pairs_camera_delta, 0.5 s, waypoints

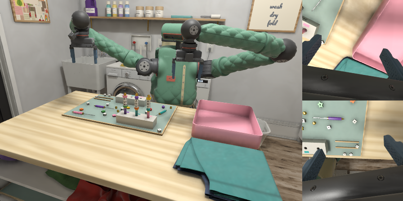R -362 -216 1051, -3 93 36, -100 -5 3, 110. L 166 -114 914, -3 93 36, 100 5 -3, 110. Camera 1322, 3 -93 -36

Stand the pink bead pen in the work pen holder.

R: position x=-1 y=+30 z=-2 rotation rx=+4.8 ry=-8.6 rz=+0.2 grip=-43 | L: position x=+0 y=+0 z=+1
